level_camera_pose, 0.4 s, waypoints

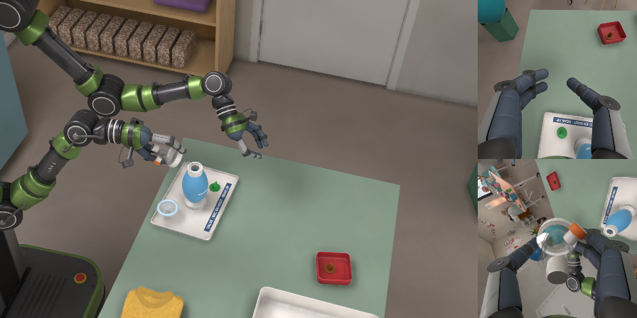R -113 1179 1157, 80 58 10, -58 74 34, 48, tips 0 -34 145, 12 33 147, -12 30 146. L 127 1368 1373, 68 72 -12, -27 9 -96, 28, tips 0 23 145, 12 -22 146, -12 -22 146. Base. Camera 2414, 3 72 70, 100 -5 0
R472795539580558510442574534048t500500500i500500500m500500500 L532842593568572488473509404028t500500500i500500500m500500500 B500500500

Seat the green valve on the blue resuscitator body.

R472795539580558510442574534033t500518496i500480495m500489497 L516855599562566458434516427028i500499500
